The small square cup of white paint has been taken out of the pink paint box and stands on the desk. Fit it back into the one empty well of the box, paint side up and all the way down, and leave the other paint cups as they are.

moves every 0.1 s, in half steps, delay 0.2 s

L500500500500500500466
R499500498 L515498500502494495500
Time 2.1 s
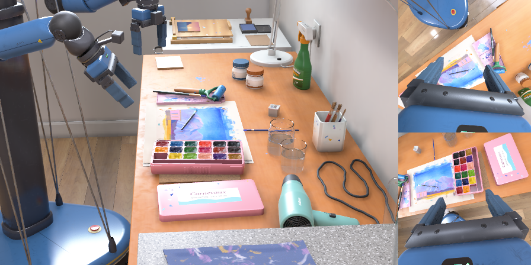C526 R456645595561578509502510400094e348616618 L461645684501600500566500575094e390612710

R498500496 L539494498507484486500
R498500492500502500500 L564488495511470477500
R497500488500504500500 L583478493515456471500
R498500486500504500500 L583476495514446469500
R498500486500504500500 L573480501508440470500
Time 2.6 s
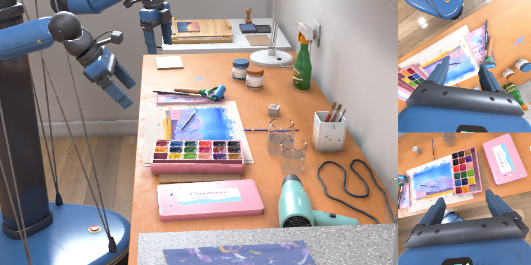C526 R456645593562578508501510400094e348616618 L472643683513599508551487585063e395614709

R496498486500504500500 L568486504497440470500
R494498487 L571492500490442469500
R495500489500504500500 L574498499483444468500
R497500488 L579502494477448469500
R496500486500504500500 L580510492469450470500
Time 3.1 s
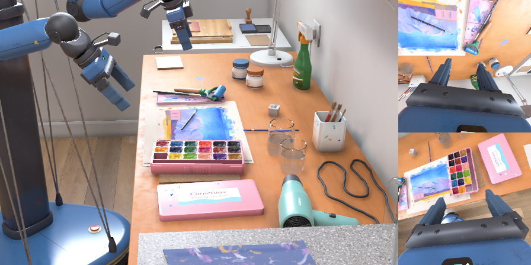C526 R455645590562578507498510400094e348616618 L491639683530593521498479598060e408616704

R496500486 L580516492465452472500
R496500486500504500500 L577518491461452474500
R496500486 L575522490457454478500
R496500486500504500500 L570526490453456480500
R496498486 L566530490452456482500
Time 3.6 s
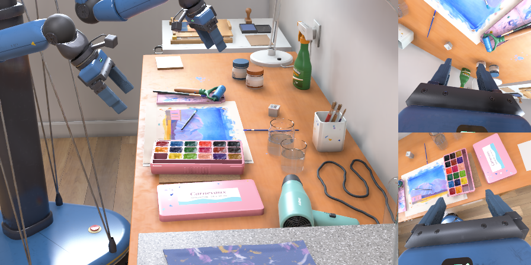C526 R454646586562578504494510401094e347616618 L515643681547587511446518582060e415616701

R495498489500504500500 L564532490451456485500
R495500489 L559532490450458488500
R496500486498504501500 L555534490448460489500
R496500486 L553534491446460492500
R494498487500504500500 L549536493445460495500
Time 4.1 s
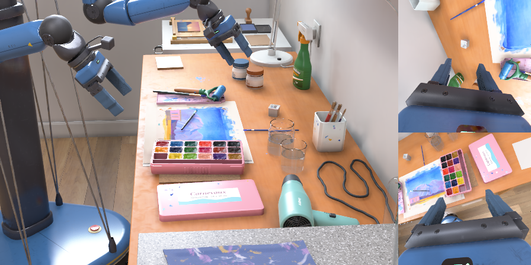C526 R453646582562578502491510401094e347616618 L533652678558581495425556537060e422616699

R494500487 L547536492446460496500
R494500487500502500500 L542538492446460498500
R496500486500504500500 L541538492447460500500
R496500486500504500500 L535538495446460503500
R494500487500504500500 L533536496444462504500
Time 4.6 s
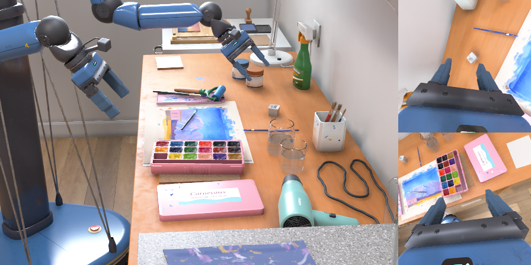C526 R451645579562578500488510401094e347616618 L547662676566572479425561475060e428615699

R494498487500504500500 L529538496445462505500
R495498489 L524540495448460506500
R494500487500504500500 L521542497449458508500
R494500487 L517542499448458511500
R495500489500502500500 L512536501457464511500
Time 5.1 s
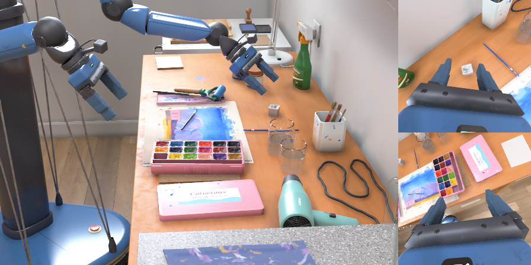C526 R450645575562578498485510402094e347616618 L556673675573562471443531424060e436614699

R497500493500502500500 L505528502468472508500
R497500495 L503516501482484504500
L501506502492494502500
hold
hold
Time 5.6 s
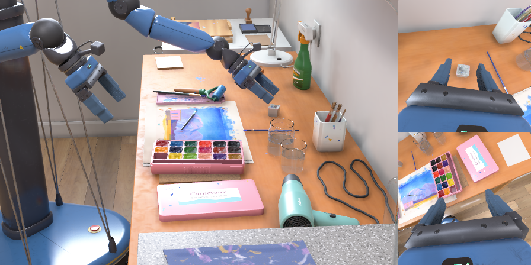C526 R449646573562578497483510402094e347616617 L558681675576559471464501407060e441612698

hold
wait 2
L503512497
L508522494
L513526494
L514524496
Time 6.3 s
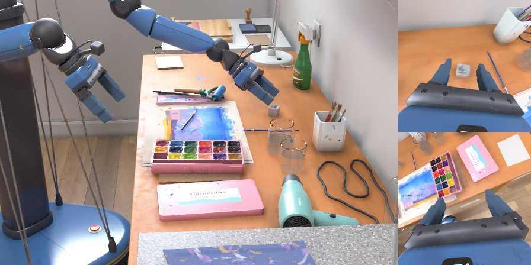C526 R449646573562578497483510402094e347616617 L559682675576559471465500406060e443612698

L509518496
L504510498
R498498501 L500504500
hold
hold
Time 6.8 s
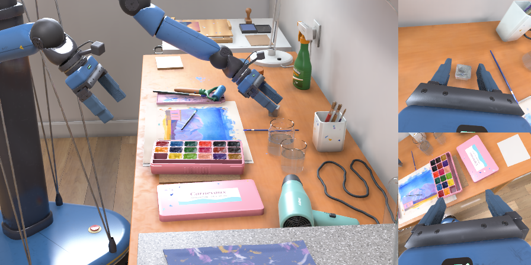C526 R449646573562578497483510402094e347616617 L561688673576558471465500406060e450609697

L500500500501500502471
hold
hold
hold
hold
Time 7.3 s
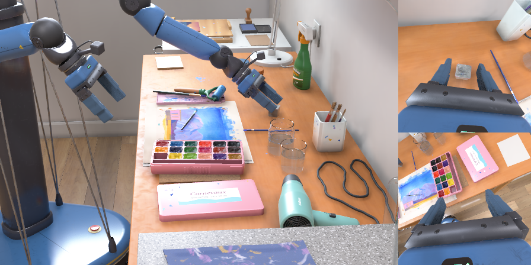C526 R449645573562578497483510402094e347616617 L561688673575559471465500406060e450609697

hold
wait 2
L500498500
L500488500
L500474500
L500456500
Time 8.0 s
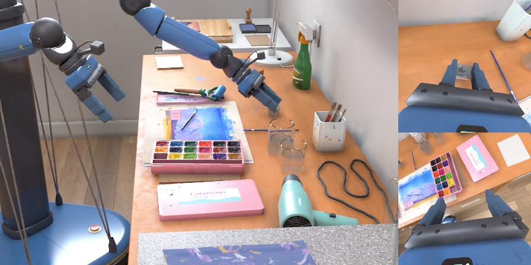C526 R449645573562578497483510402094e347616617 L561688673575559471465500406035e450609697

L498446501499500498500
L498464501
hold
hold
hold
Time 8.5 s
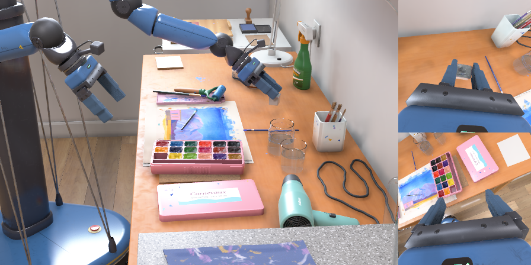C526 R449645573562578497483510402094e347616617 L561678674576559471465500406035e444612698

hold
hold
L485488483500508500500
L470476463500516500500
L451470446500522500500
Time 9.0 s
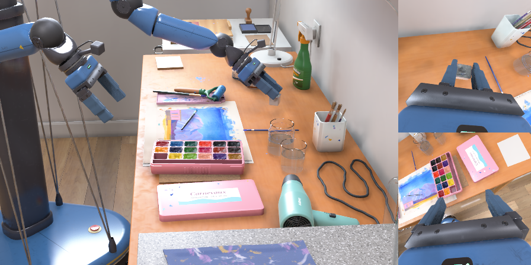C526 R449645573562578497483510402094e347616617 L561678673576559471465500406035e444612698

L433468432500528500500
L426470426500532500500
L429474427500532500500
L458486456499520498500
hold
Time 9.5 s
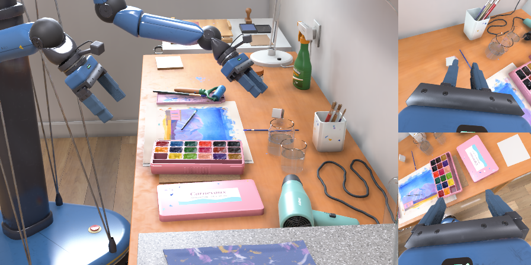C526 R449645573562578497483510402094e347616617 L545670656566559454442500418031e431615698

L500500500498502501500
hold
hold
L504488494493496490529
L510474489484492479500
